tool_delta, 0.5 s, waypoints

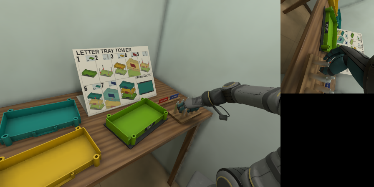R 258 385 532, 0 85 53, -100 0 0, 24, tips 13 21 104, 20 58 105, 5 57 105. Camera 450, 6 51 86, 99 -12 0

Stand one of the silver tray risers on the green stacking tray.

R501501504500501500499t500501501i499499501m500499500
